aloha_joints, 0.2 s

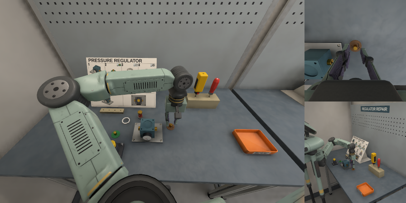R joints -29 109 77 126 67 90 101, 515 -225 53, 0 0 -100, -35 -94 0, 30. Torso joints 598. Base. Camera 235 -27 484, 70 -24 -67, -32 -95 0
[-0.511, 1.894, 1.338, 2.198, 1.173, 1.562, 1.771, 0.25, 0.598, 0.000, 0.000, 0.000]

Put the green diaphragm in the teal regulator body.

[-0.539, 1.932, 1.235, 2.151, 1.082, 1.637, 1.805, 0.25, 0.598, 0.000, 0.000, 0.000]
